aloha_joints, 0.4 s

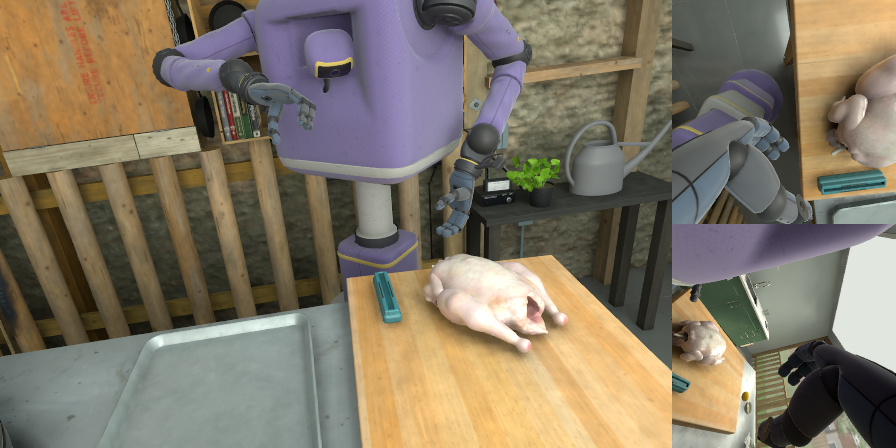R joints 75 27 -93 116 42 -20 -3, 369 88 1287, 46 50 -73, -31 86 40, 55, tips 17 5 105, 26 76 106, 7 76 106. L joints -66 5 10 129 42 -34 144, 131 280 1043, 92 -26 -28, 31 5 95, 61, tips 17 -2 106, 26 -79 106, 7 -79 106. Torso joints 638. Camera 967 707 1448, -69 -61 -39, -62 77 -11
[-1.153, 0.085, 0.171, 2.259, 0.740, -0.597, 2.505, 0.74, 0.017, -0.002, 0.106, 0.026, -0.079, 0.106, 0.007, -0.079, 0.106, 1.303, 0.479, -1.629, 2.025, 0.733, -0.345, -0.049, 0.67, 0.017, 0.005, 0.105, 0.026, 0.076, 0.106, 0.007, 0.076, 0.106, 0.638]

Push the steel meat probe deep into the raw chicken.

[-1.160, -0.219, 0.336, 2.284, 0.943, -0.792, 2.102, 0.74, 0.017, -0.002, 0.106, 0.026, -0.079, 0.106, 0.007, -0.079, 0.106, 1.302, 0.477, -1.628, 2.025, 0.732, -0.347, -0.049, 0.66, 0.017, 0.005, 0.105, 0.026, 0.076, 0.106, 0.007, 0.076, 0.107, 0.638]
